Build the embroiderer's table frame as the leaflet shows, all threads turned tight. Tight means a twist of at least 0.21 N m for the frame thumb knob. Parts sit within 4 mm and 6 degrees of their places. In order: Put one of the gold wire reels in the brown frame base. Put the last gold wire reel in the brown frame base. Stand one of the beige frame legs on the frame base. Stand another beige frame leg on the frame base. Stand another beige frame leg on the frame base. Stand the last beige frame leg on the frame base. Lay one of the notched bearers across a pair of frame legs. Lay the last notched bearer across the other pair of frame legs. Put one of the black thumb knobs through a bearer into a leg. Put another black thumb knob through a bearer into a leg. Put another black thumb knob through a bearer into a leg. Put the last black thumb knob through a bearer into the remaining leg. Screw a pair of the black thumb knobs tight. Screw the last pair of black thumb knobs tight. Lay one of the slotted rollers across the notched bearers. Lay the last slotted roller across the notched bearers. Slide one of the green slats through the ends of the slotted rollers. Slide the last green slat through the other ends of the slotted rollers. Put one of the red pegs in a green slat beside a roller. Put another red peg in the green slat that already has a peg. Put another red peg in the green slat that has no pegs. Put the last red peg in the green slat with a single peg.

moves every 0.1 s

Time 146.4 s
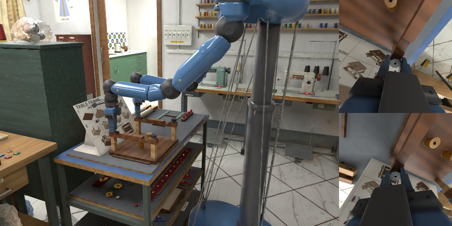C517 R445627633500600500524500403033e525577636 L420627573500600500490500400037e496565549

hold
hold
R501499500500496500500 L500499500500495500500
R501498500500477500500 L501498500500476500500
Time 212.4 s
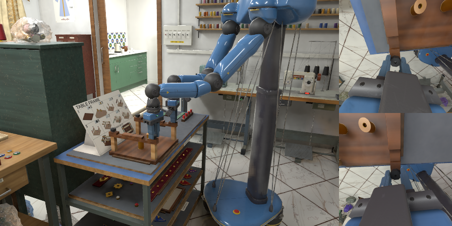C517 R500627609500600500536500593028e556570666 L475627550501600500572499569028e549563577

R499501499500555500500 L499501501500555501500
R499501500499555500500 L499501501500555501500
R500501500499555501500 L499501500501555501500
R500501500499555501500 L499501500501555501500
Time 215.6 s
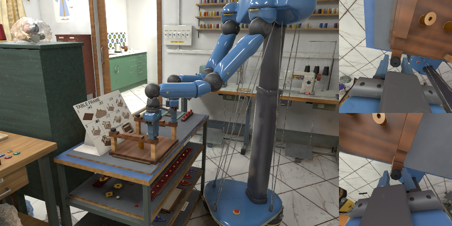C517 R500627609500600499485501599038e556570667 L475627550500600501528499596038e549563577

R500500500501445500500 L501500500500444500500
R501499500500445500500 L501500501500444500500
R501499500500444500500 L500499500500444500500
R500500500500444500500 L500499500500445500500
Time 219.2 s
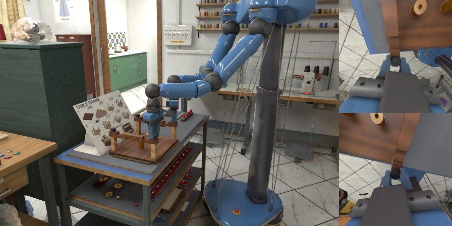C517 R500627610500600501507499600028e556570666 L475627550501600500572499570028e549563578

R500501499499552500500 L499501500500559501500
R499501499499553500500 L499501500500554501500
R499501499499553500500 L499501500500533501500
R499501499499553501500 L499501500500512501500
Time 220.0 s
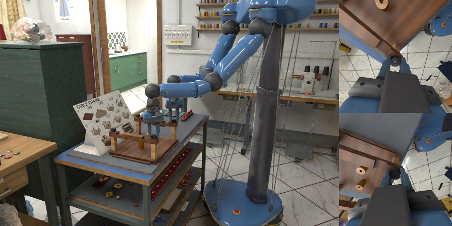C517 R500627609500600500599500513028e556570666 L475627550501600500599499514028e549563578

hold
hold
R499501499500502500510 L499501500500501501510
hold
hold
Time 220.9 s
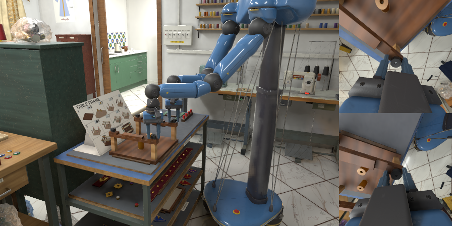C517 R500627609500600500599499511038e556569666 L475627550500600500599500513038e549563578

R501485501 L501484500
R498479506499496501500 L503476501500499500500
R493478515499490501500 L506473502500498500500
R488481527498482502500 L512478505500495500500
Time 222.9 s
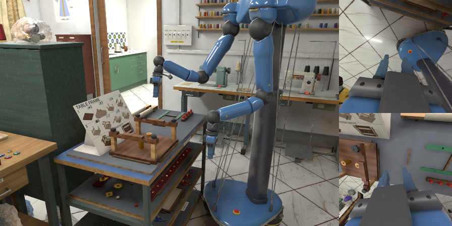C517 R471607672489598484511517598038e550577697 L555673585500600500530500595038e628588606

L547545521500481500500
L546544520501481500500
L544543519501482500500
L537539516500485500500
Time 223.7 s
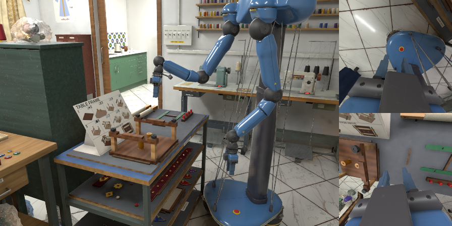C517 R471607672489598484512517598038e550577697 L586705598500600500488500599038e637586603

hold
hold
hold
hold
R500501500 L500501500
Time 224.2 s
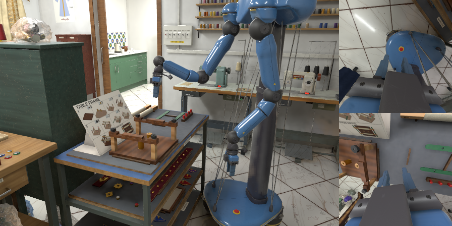C517 R471607672489598484512517598038e550577697 L586706598500600500488500599038e637586603

R500506500e500506500 L500506500e500506501
R500512500e500513500 L500512500e501512501
R500517500e500518500 L500517500e501518501
R500521500e500520500 L500521500e499520501
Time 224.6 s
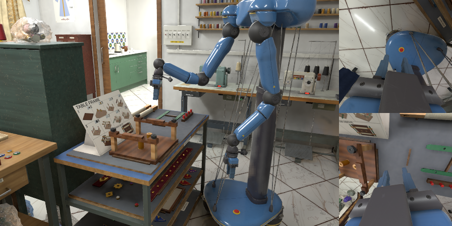C517 R471611672490598484512517598038e551582697 L586710598500600500488500599038e636591603

R500526500e502521500 L500526500e495522500
R500524500e501521500 L500524500e496521500
R500520500e500520500 L499520500e500520501
R500518500e500520500 L500519500e501520501
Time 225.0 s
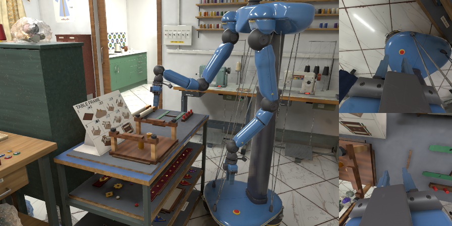C517 R471623672490598484512517598038e551591697 L586722598500600500488500599038e635600603

R501519500e500520500 L501519500e501520501
R501520500e500520500 L500520500e501520501
R500520500e500520500 L500520500e500520501
R500520500e500520500 L500519500e501520501
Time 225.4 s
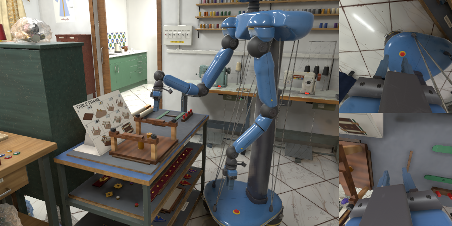C517 R471630672490598484512517598038e551600697 L586730598500600500488500599038e635609603

R500519500e499520500 L500519500e502520501
R500520500e500521500 L500521500e500521500
R500520500e499520500 L500520500e500520500
R500520500e500520500 L500519500e500519500
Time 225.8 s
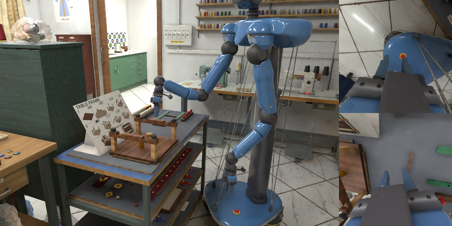C517 R471641672490598484512517598038e551610697 L586740598500600500488500599038e635619603

R500519500e500519500 L500519500e501519501
R500515500e499519500 L500516500e504519501
R500509500e498516500 L500510500e506515501
R500504500
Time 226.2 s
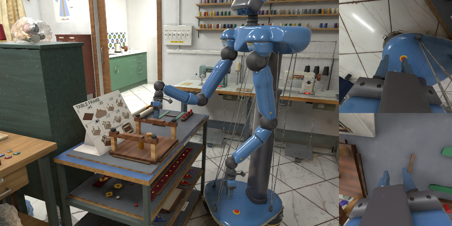C517 R471647672490598484512517598038e551618697 L586747598500600500488500599038e636627603

hold
hold
hold
hold
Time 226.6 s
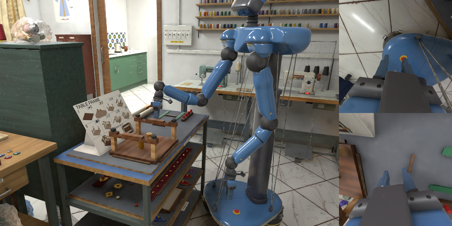C517 R471648672489598484512517598038e550618697 L586747598500600500488500599038e637627603

R498497510500498501500
R494494522500494502503
R490493535501488504500
R487493544503482506506
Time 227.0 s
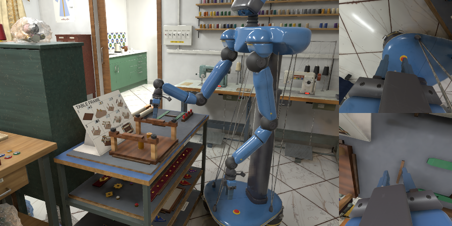C517 R468645684487598484497516599040e549618701 L586747598500600500488500599038e637627603

R486493550504477508500
R485494554505473510500
R484494555505471510500
R484494555506471510505
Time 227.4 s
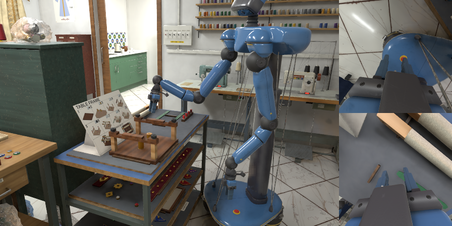C517 R461642708480597483456506589049e547616710 L586747598500600500488500599038e637627603

R484495555507471511500
R484496554508471511503
R484497553509471511500
R485498551509472510500
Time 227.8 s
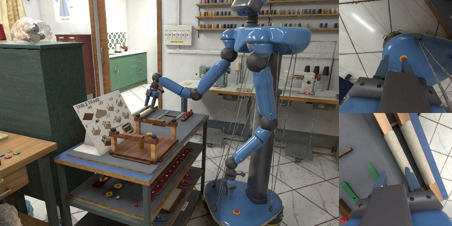C517 R454641732471594484422487561052e544613720 L586747598500600500488500599038e637627603

R487502545508476509500
R490505536507482507500
R494507522505489505500
R497507510502494503500
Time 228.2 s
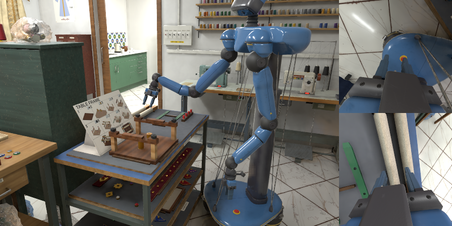C517 R450643745466593484412475539052e542610727 L586747598500600500488500599038e637627603

R499506503501497501500
R500503501
hold
hold
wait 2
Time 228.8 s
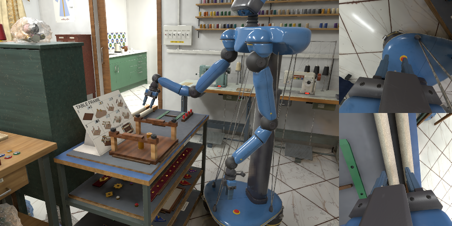C517 R450645746466593484411474538052e542610728 L586747598500600500488500599038e636627603

hold
R502508501
R503516501500501500500
R503520501
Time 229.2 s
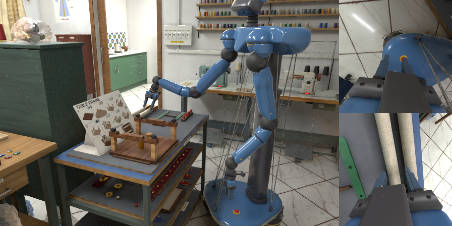C517 R450648746466593484411474538052e543611727 L586747598500600500488500599038e636627603

R501520501
R501517500
R501513500501500500500
hold
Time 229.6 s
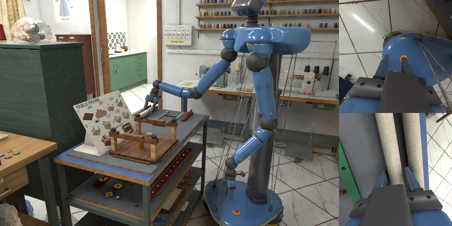C517 R451657746466593485411474538052e545612727 L586747598500600500488500599038e636627603

R500501500
hold
R500500500500500500460
R500500500500500500460
R500499500500500500460
hold
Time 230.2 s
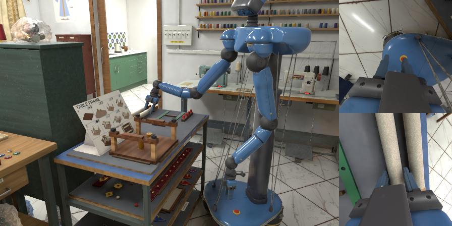C517 R451657746466593485411474538038e545612727 L586747598500600500488500599038e636627603

R500499500500500500462
hold
hold
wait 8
R500487499
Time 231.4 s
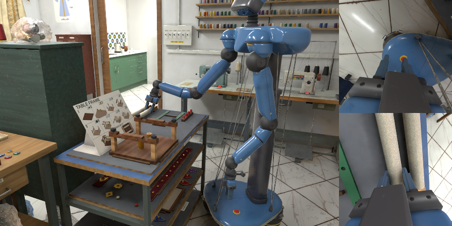C517 R451656746467593485411474538037e545612727 L586747598500600500488500599038e636627603

R501473499
R506461496500500501500 L500500500
R512453492
R519452484500500503500
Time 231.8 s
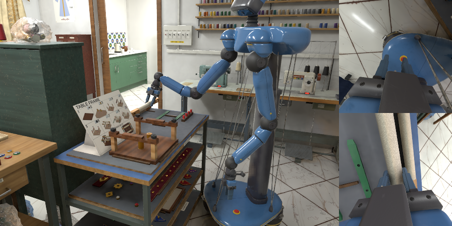C517 R454638744465593486412472538037e544612726 L586747598500600500488500599038e636627603

R525456476500501504500
R530464466500501505500
R531469459500500505500
R529476452499500505500
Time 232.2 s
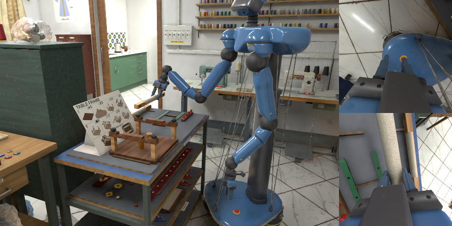C517 R467623728458590488415465539037e552618720 L586747598500600500488500599038e636627603

R525481447498500505500
R521486444498499505500
R517489441498499504500
R513491439497499503500
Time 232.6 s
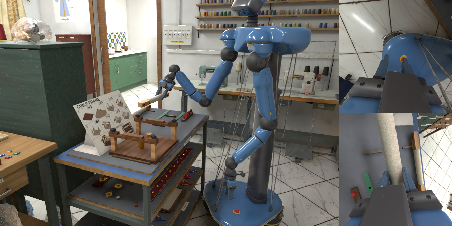C517 R475617703452586486417460539037e559623710 L586747598500600500488500599038e636627603

R509492439496499502500
R504494438496499501500
R500495438497499500500
R496496439497499499500
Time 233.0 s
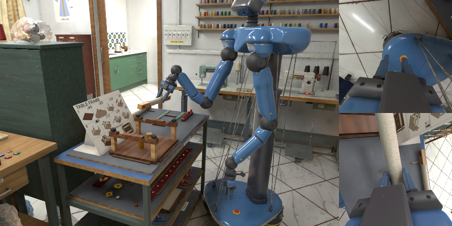C517 R477615676451586483417461540037e559623700 L586747598500600500488500599038e636627603

R493497440497499499500
R489498440498499498500
R485498441499499497500
R481499442499499497500
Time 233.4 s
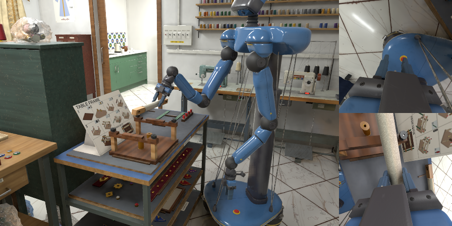C517 R471614649455588481415465540037e553617688 L586747598500600500488500599038e636627603

R478500444500499497500
R475501446500499496500
R472501449500499496500
R471502456501500497500
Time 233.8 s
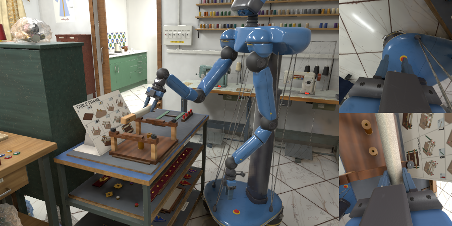C517 R460616626462591483413470539037e542605674 L586748598500600500488500599038e636627603

R471503463501500497500
R475503471501500497500
R479504479
R485505487500499500500
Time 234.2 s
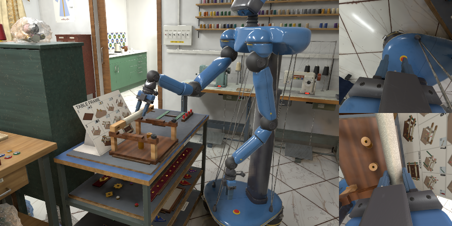C517 R450618614465593486412473538037e533590665 L586748598500600500488500599038e636627603

R491504494
R495502498499500500500
hold
hold
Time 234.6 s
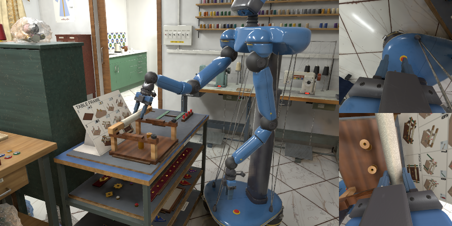C517 R448620612466593485411473538037e532587664 L586748598500600500488500599038e636627603

hold
R500499500
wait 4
R501504502501500499500
R502509503502500498500
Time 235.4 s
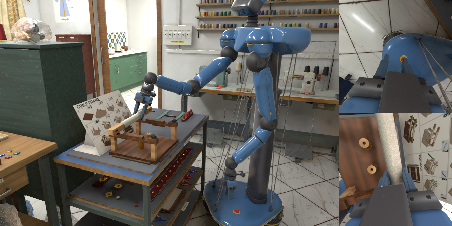C517 R448621613467594487411474538037e532587664 L586748598500600500488500599038e636627603

R502510502502500499500
R501508501
R501507500500500500500
R500506500
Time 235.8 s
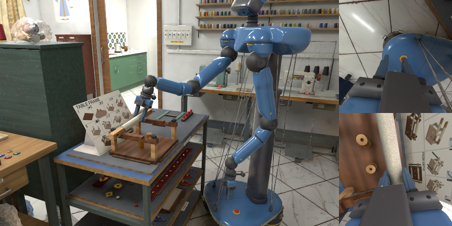C517 R448626613468594489411474537037e532587664 L586748598500600500488500599038e636627603

R500503500
R500501499
R500501499
R500501499
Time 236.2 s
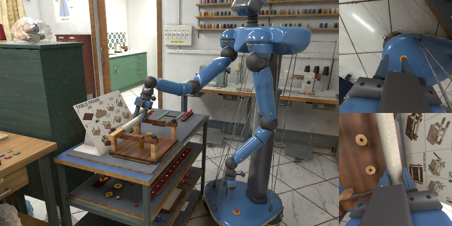C517 R448627613468594488411474537037e532587664 L586748598500600500488500599038e636627603

R500502499499500501500
R500503500498500501500
R500504500498500501500
R500503500498500501500
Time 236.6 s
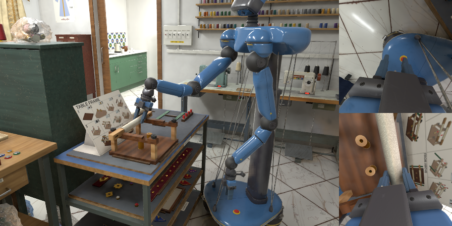C517 R448629613466593485411474538037e533589665 L586748598500600500488500599038e636627603

hold
R501500500
hold
hold
R500501500500500500516
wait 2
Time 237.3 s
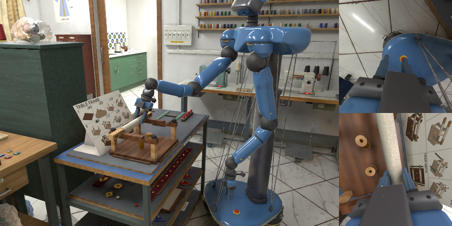C517 R448629613466593485411474538037e533590665 L586747598500600500488500599038e636627603

hold
hold
hold
R501493501
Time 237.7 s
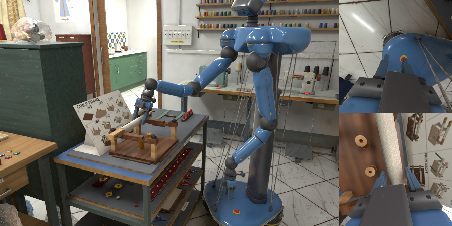C517 R448629613466593485411474538053e533590665 L586748598500600500488500599038e636627603

R503482502
R503471504
R503466509
R503468518
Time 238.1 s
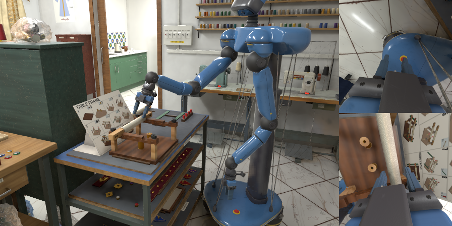C517 R449618615466593485411474538053e532589665 L586748598500600500488500599038e636627603

R501475528
R499484540
R497493551
R495500558
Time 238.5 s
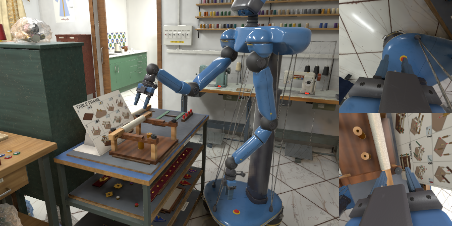C517 R449610632466593485411474538053e531594673 L586748598500600500488500599038e636627603

R495505560
R495508560500500500503
R494511560
R494512559
